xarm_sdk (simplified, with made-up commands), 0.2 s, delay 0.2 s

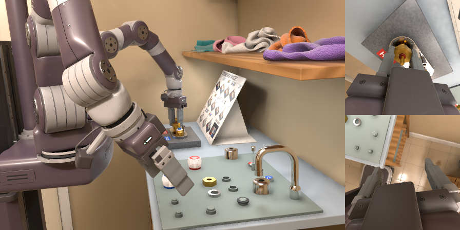R 276 -392 187, 50 23 -83, 43 -90 1, 94. L 399 501 67, 0 0 -100, 67 -74 0, 35. Base. Camera 230 -970 423, 10 97 -21, 99 -12 -6
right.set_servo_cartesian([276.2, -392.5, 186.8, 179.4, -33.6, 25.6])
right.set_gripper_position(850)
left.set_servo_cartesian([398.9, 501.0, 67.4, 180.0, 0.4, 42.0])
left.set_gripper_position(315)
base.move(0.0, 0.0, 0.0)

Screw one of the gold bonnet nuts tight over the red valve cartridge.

right.set_servo_cartesian([276.3, -392.4, 186.8, 179.4, -33.6, 25.6])
left.set_servo_cartesian([399.0, 501.0, 67.5, 179.6, 0.6, 36.8])
left.set_gripper_position(207)
base.move(0.1, 0.0, 0.0)
